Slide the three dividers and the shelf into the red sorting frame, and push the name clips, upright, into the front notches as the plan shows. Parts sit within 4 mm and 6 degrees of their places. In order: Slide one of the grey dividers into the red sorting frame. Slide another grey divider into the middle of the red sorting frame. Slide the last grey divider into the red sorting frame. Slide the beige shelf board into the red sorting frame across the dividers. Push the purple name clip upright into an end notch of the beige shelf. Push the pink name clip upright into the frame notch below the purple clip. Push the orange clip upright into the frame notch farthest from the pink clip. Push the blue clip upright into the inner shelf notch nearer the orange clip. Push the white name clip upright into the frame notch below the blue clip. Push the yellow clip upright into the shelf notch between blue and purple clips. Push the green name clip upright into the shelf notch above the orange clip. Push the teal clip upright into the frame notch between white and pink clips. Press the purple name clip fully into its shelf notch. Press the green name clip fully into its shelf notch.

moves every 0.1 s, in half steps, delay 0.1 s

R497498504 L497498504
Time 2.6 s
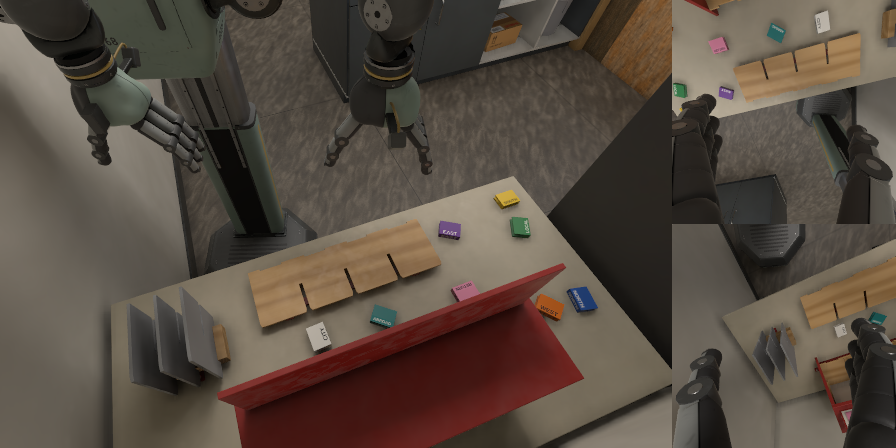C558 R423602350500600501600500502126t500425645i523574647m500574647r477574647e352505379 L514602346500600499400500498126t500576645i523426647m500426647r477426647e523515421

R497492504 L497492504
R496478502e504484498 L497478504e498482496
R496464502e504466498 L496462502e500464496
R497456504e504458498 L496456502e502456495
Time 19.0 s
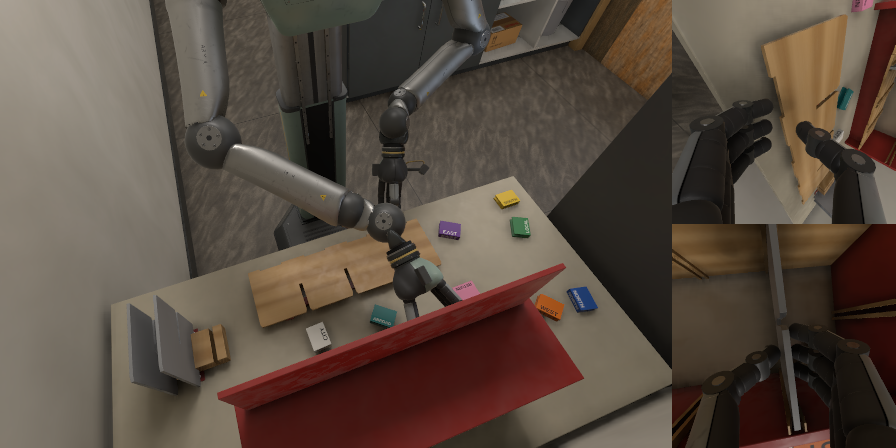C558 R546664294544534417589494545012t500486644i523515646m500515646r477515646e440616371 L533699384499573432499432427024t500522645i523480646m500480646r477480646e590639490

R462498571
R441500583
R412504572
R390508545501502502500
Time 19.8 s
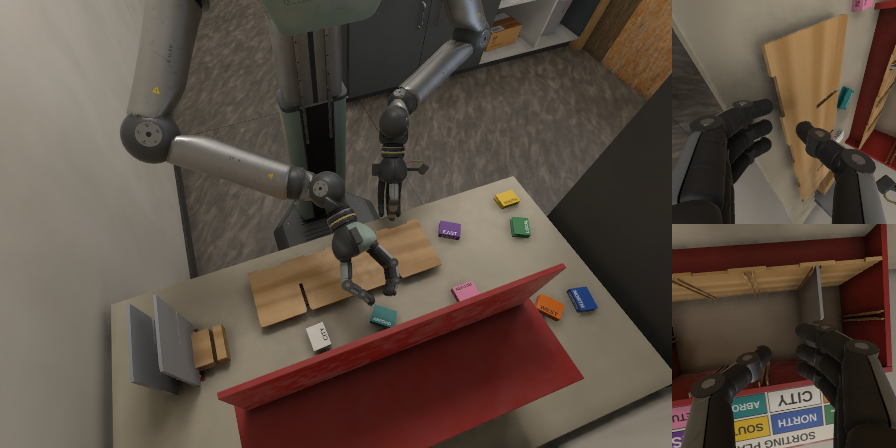C558 R510666316543535417590495544024t500478644i523520646m500520646r477520646e404611374 L533699384499573432499432427024t500522645i523480646m500480646r477480646e590639490

R378508524500502500500
R381510524501502502500
R381510524
R383510524e426460536
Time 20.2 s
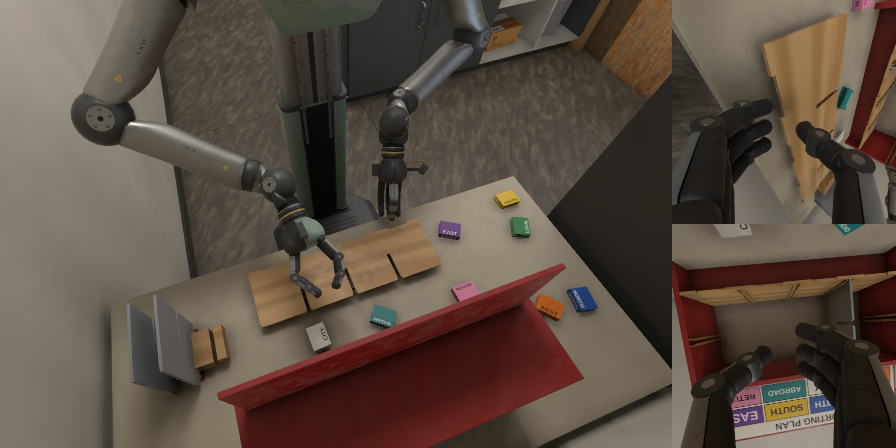C558 R487668321542536417590495543024t500478644i523520646m500520646r477520646e389606380 L533699384499573432499432427024t500522645i523480646m500480646r477480646e590639490

R381510524e431454536
R381510524
R383510524501502502500
R379510525
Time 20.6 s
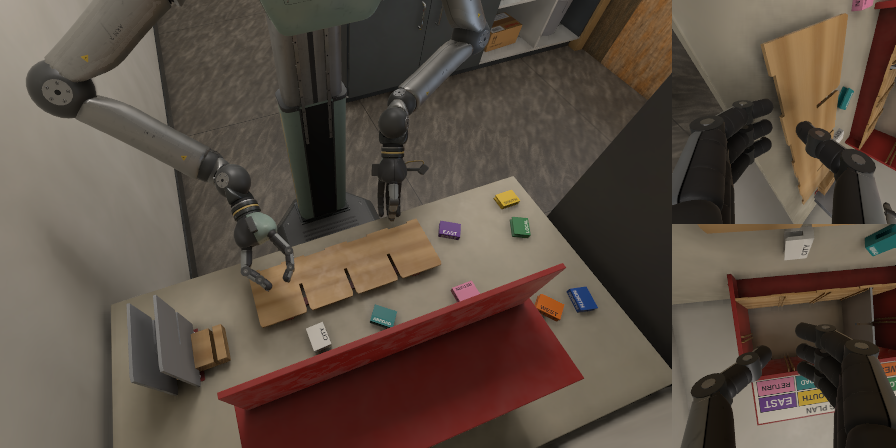C558 R461671326542536417590495543024t500478644i523520646m500520646r477520646e373597389 L533699384499573432499432427024t500522645i523480646m500480646r477480646e590639490

R381510524
R379510521
R382510515
R384510505501502502500
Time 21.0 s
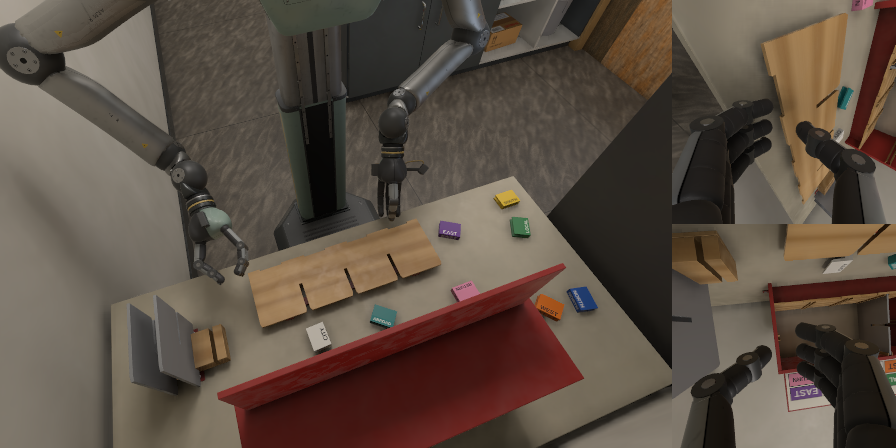C558 R435673331541536416590496543024t500478644i523520646m500520646r477520646e362587399 L533699384499573432499432427024t500522645i523480646m500480646r477480646e590639490

R388508484
R398504467
R420502467500500500500
R447502474
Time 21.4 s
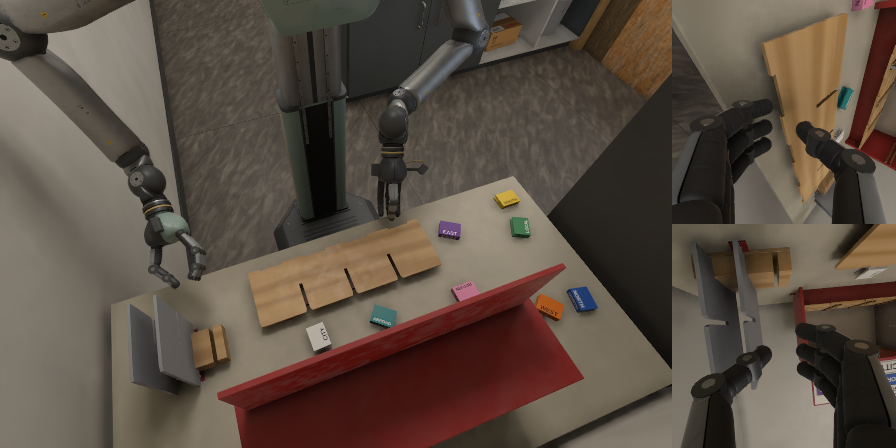C558 R408675327540537416591496542024t500478644i523520646m500520646r477520646e357579405 L533699384499573432499432427024t500522645i523480646m500480646r477480646e590639490

R477500487
hold
hold
hold
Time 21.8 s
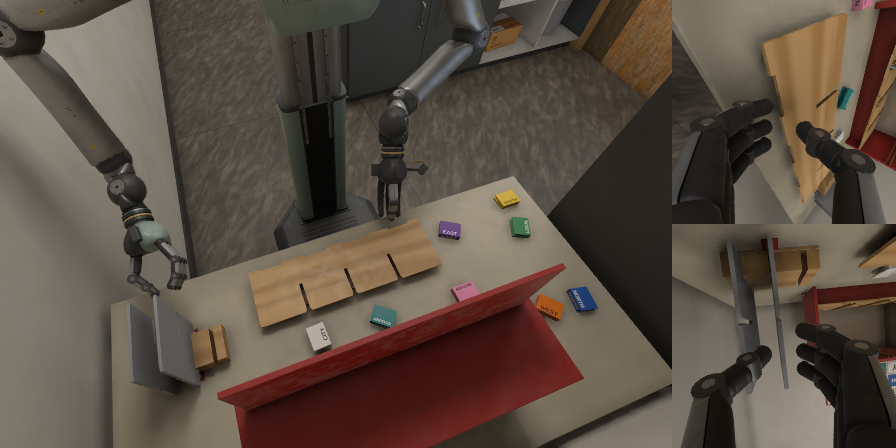C558 R403676324541537417591496542024t500478644i523520646m500520646r477520646e357579405 L533699384499573432499432427024t500522645i523480646m500480646r477480646e590639490

hold
hold
hold
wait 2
R508500489t500502500i500498500m500497500r500498500
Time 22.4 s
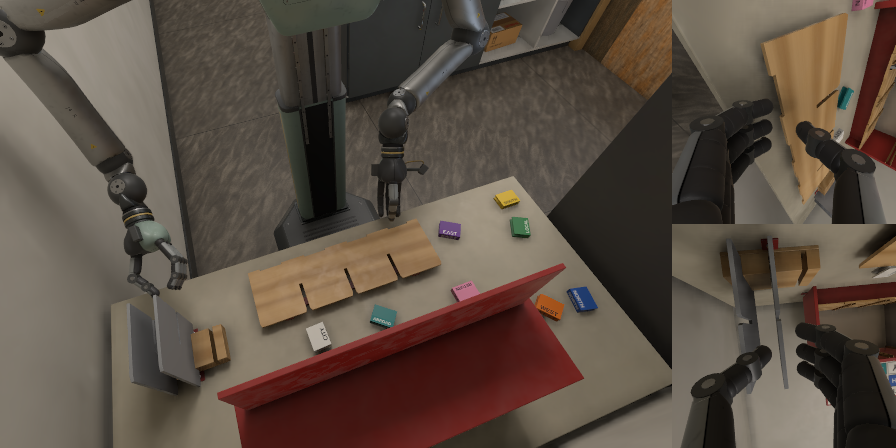C558 R403676324540537416591496542024t500478644i523520646m500520646r477520646e357579405 L533699384499573432499432427024t500522645i523480646m500480646r477480646e590639490

R512502475t500504500i500496500m500496500r500496500
R515504469m500496500
R515502469t500504500i500496500m500496500r500496500
R513498470t500504500i500496500m500496500r500496500e512506480
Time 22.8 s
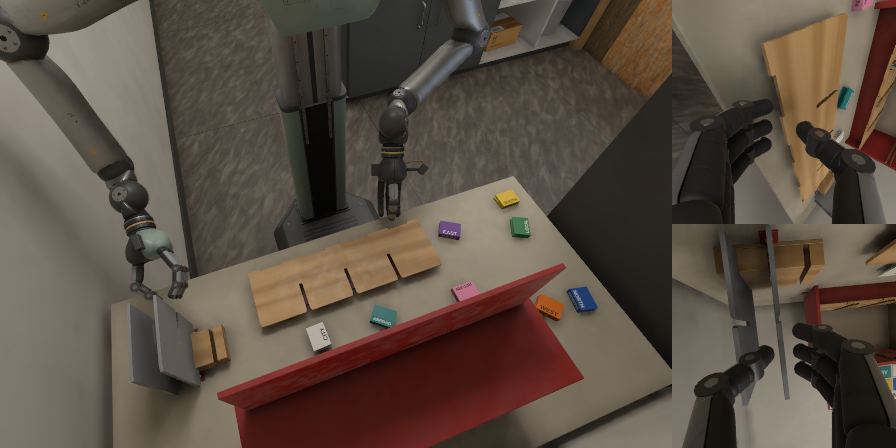C558 R405677319541537416591496542018t500481644i523517646m500516646r477517646e358581403 L533699384499573432499432427024t500522645i523480646m500480646r477480646e590639490

R512498475i500496500m500496500r500496500e508504486
R510496476t500504500i500496500m500496500r500496500e508508489
R508500482i500496500m500496500r500496500
Rt500504500i500496500m500496500r500496500
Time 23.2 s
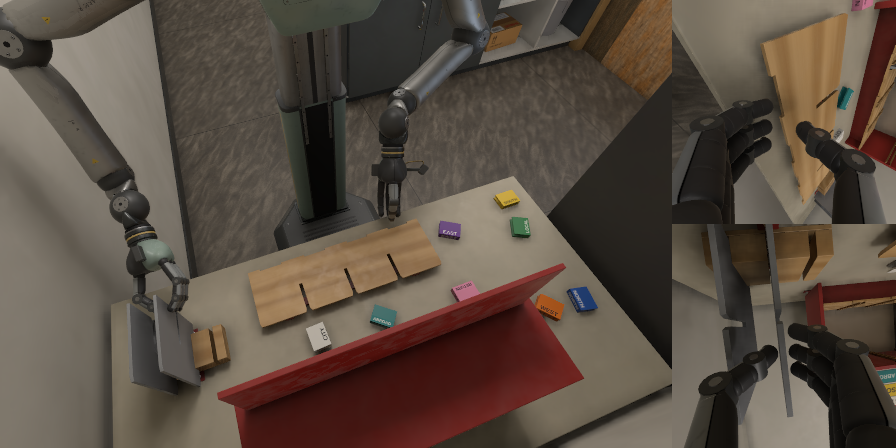C558 R407677313541537416591496542009t500485644i523513646m500512646r477513646e360583400 L533699384499573432499432427024t500522645i523480646m500480646r477480646e590639490

R504496498i500496500m500496500r500496500
Rt500504500i500496500m500496500r500496500
Rt500499500i500496500m500495500r500496500
Ri500501500m500499500r500501500
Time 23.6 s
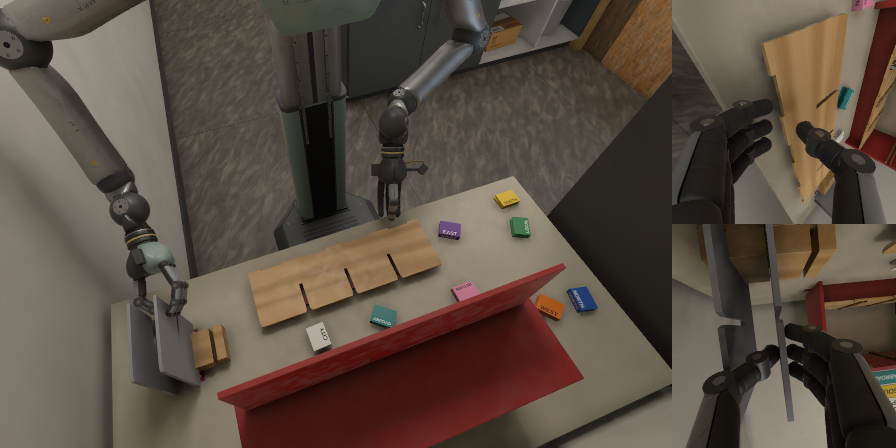C558 R408677312540537417591496542004t500487645i523509647m500509647r477509647e361583399 L533699384499573432499432427024t500522645i523480646m500480646r477480646e590639490

R501494502t500508496i500497498m500496498r500497498
R501476502t500518492i500493496m500493496r500493496
R502452504t500523488i500489495m500490495r500489495
R503430505t500521489m500489495
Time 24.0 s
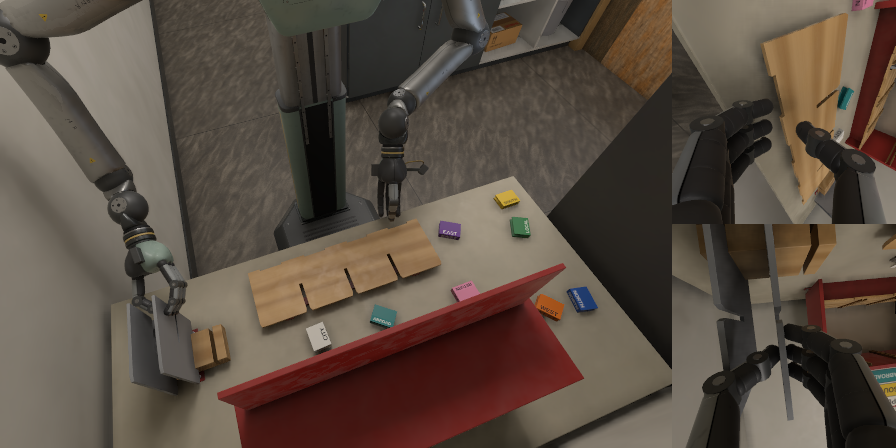C558 R408674311540537417591496542001t500489644i523507645m500507646r477508646e360581400 L533699384499573432499432427024t500522645i523480646m500480646r477480646e590639490

R513424507r500489495
R549438510t500519490
R588464515
R613484518
